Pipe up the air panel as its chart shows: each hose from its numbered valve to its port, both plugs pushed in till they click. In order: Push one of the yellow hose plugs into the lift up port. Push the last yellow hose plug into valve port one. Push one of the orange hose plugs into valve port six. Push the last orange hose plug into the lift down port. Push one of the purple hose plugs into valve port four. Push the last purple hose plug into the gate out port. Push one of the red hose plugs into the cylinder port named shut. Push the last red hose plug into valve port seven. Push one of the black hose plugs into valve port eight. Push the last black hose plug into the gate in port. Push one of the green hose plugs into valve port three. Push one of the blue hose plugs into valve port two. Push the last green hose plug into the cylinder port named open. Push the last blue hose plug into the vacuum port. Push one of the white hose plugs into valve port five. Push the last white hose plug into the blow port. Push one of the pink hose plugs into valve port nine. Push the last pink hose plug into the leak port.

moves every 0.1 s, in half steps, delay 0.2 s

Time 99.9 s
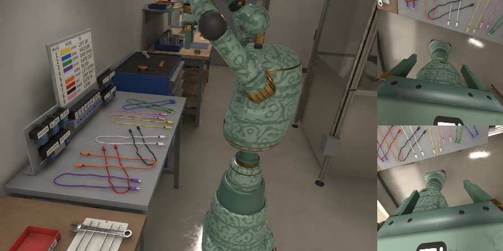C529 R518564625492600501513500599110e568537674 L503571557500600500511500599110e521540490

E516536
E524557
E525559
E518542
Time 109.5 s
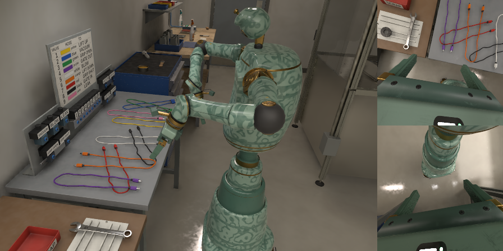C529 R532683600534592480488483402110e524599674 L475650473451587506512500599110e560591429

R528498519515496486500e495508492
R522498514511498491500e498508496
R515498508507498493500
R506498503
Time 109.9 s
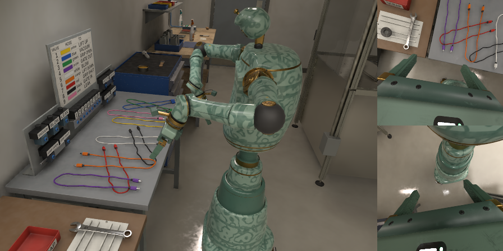C529 R539683604545589492489497401110e523602673 L475650473451587506512500599110e560591429

R502498502
hold
hold
hold
B501500500
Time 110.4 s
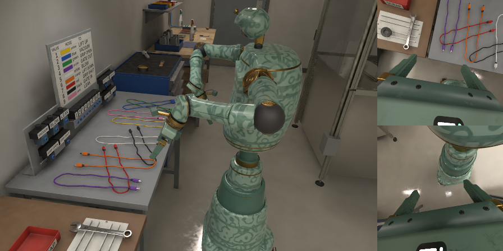C529 R541682605547588495490500401110e523602672 L475650473451587506512500599110e560591429

B504499500
B507497500
B510496500
B513496499
B516495499
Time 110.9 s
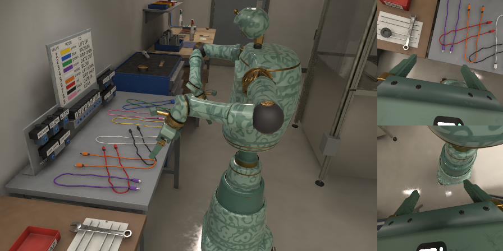C529 R539682606547588495490500401110e521602673 L473650474450587506512500599110e559591430

B519493499
B521492499
B524492499
B526491499
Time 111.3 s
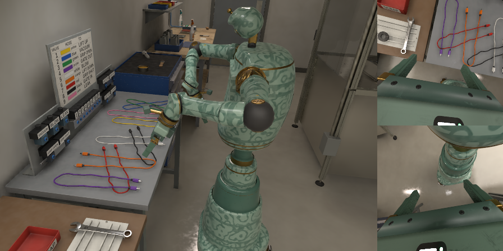C529 R533682609547588495489500401110e515602676 L467650477450587506512500599110e552591433

B528490499
B530490499
B531490499
B531489499
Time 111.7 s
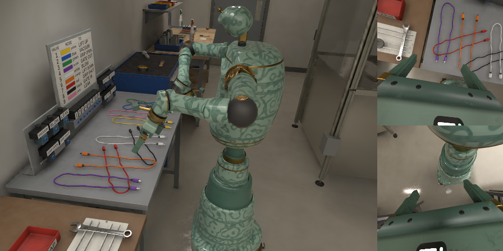C529 R524682614547588494489500401110e505602682 L457650482451587506512500599110e541591438

B532489499
B533489499
B532489499
B531489499
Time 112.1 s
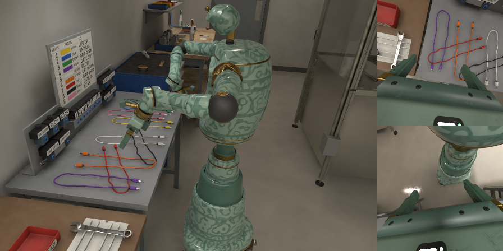C529 R510682621547588494489500401110e492602688 L443650489451587506513500599110e528591444

B531489499
B530490499
B529490499
B527491499
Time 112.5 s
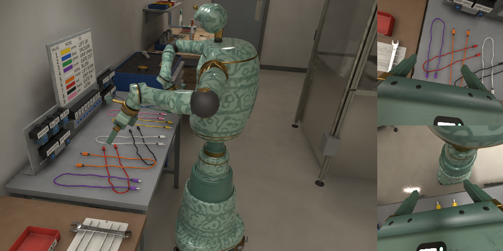C529 R498682626547588494488500401110e480602695 L431650495451587506513500599110e514591451

B524492499
B522492499
B520493499
B517494499
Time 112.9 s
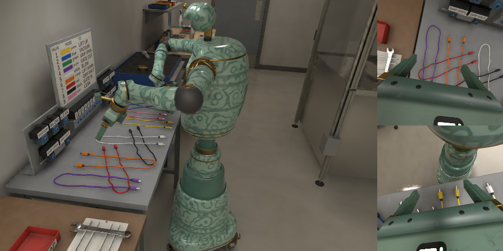C529 R487683632547588494488500401110e469602700 L419650501451587506513500599110e503591456

B514495500
B511496500
B508497500
hold
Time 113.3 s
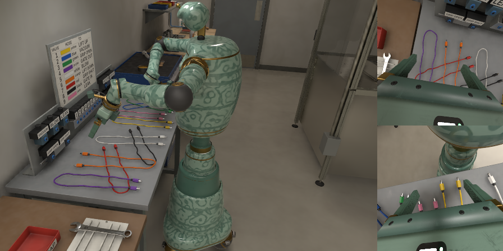C529 R478683637547588494488500401110e462602704 L410650506451587507513500599110e495591460

hold
hold
hold
hold
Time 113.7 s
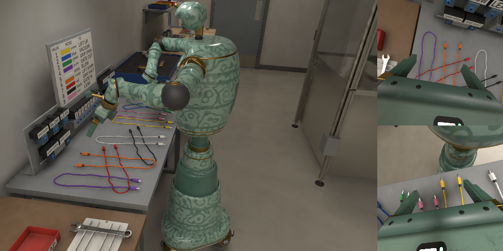C529 R477683638547588494488500401110e460602705 L408650507451587507513500599110e493591461

R504532499500502500495
R508562499500502500460
R508572499500502500460
R504562499500500500460
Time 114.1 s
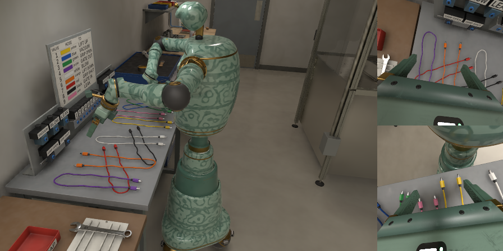C529 R477685637547588494487500401105e460604705 L409650507451587507513500599110e494591461

R500536500500500502460
R500512500500500502500
hold
hold
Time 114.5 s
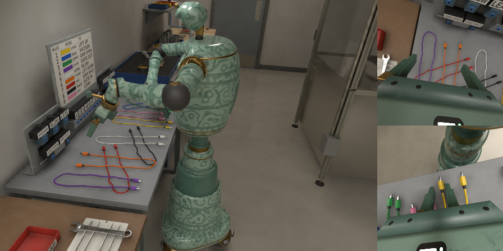C529 R478697637548588494487500401025e460613702 L409650507451587507513500599110e494591461

R508514497500502498500
R516530496499502496500
R516536496499502496500
R510536497
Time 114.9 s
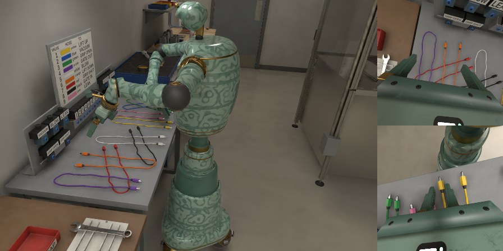C529 R478698637547588494487500401025e460615702 L409650507451587507513500599110e494591461

R506530499
R504520499
R502510500500500500500
hold
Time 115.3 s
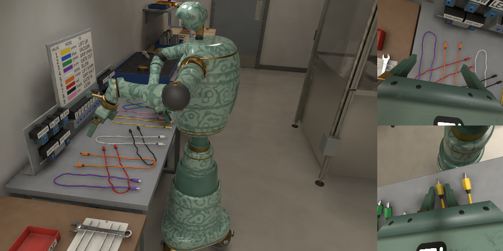C529 R481707636549587493486500401025e461620701 L409650507451587507513500599110e494591461

R500500500500500500475
hold
hold
hold
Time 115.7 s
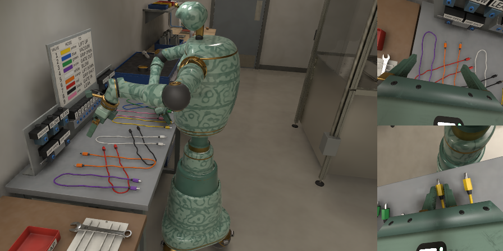C529 R481708636550587493486500401020e461621700 L409650507451587507513500599110e494591461

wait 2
R500474500
R498446496500502502500
R492420485501514506500
R484406472503528510500
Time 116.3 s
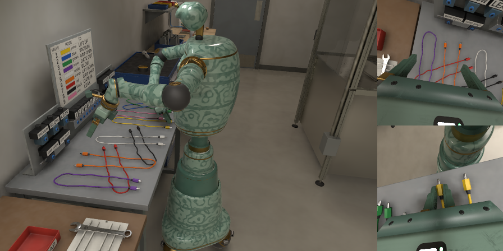C529 R481704636549587493485500401015e461620701 L409650507451587507513500599110e494591461

R472398451506542515500e482420498
R461396432507556519500e473412477
R451402418511564521500e464412454
R444412412512570519500
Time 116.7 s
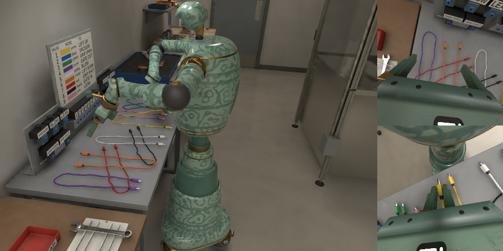C529 R476684628537592485461500408015e459606703 L409650507451587507513500599110e494591461

R429418416514576518500
R415424432516580516500
R397440467518582512500
R384458507515584506500
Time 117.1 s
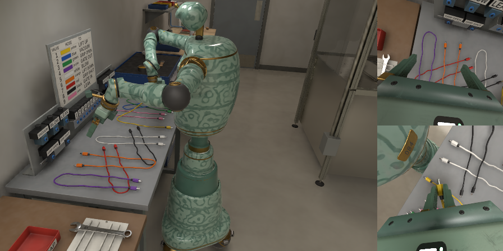C529 R462665611514597481420500441015e451586690 L409650507451587507513500599110e494591461

R383482545510584503500
R390500571506584503500
R407518591502586504500
R422530601497586504500
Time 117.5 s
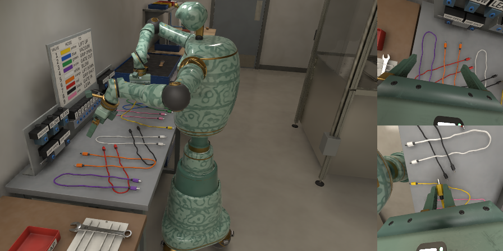C529 R441658612502599486400501491015e452573684 L409650507451587507513500599110e494591461

R437542607491584505500
R448550614489584507500e537544582
R459556620488582514500e548564595
R467558619488580518500e558574591 Le500496500
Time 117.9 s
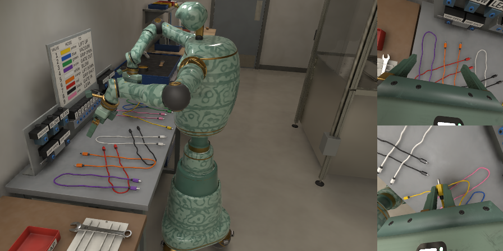C529 R423664632491599486415500553015e457575696 L409650507451587507514500599110e494591461

R465562619489578522500e558576575
R460566614491572525500e549568554
R447570602495566527500
R433572587497560525500
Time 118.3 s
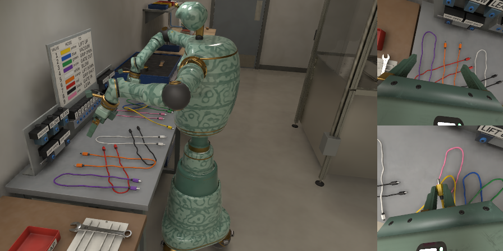C529 R413678661469594489467500594015e469590714 L409650507451587507514500599110e494590461

R423564556501546520500
R423554528502534516500
R435540510501518510500
R454526504
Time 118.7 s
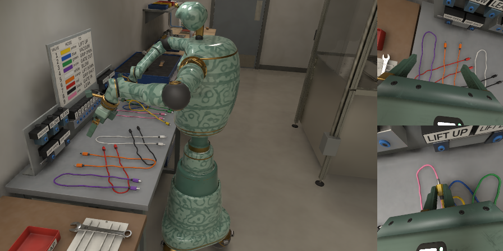C529 R398693677453588503506500600015e470603716 L409650507451587507513500599110e494590461

R476510501
hold
hold
R502500498
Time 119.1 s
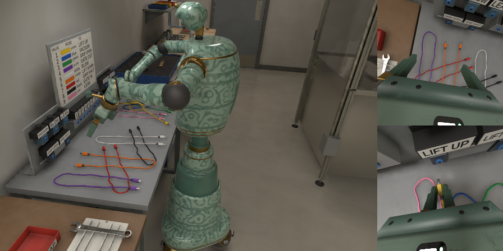C529 R389697678451587505512500599015e465609709 L409650507451587507513500599110e493590461

hold
hold
hold
R497500504
R491500509
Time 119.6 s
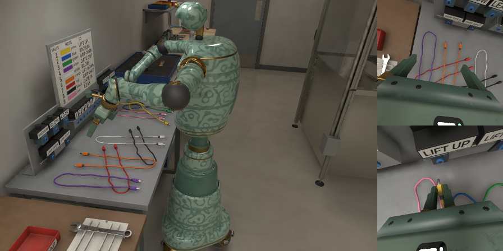C529 R389697678451587505511500599015e465609709 L409650507451587507513500599110e493590461

R487500510
R487500508
R489498509
R489498509
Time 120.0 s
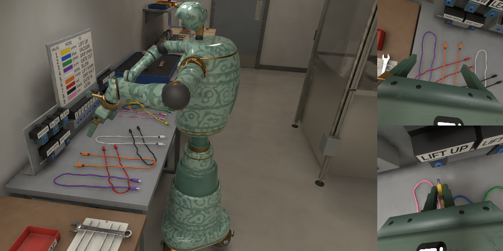C529 R388697679451587505511500599015e464609709 L409650507451587507513500599110e493590461

R487498508
R489500506e489496489
R489500506e489496489
R488498502e493500491
